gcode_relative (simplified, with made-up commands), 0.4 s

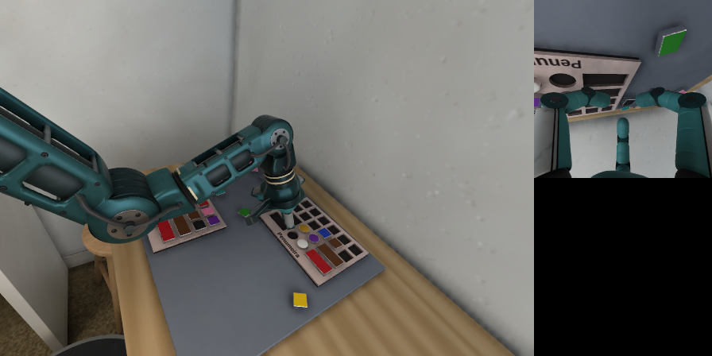R 608 49 54, 41 40 -82, 12 87 48, 39, tips 0 -28 137, 24 14 137, -24 14 136. Base. Camera 283 -324 476, 47 66 -58, 86 -50 12

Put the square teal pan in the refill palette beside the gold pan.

G91 G1 X-3.3 Y26.8 Z8.5 A9.1 B0.4 C-14.0 S39.6
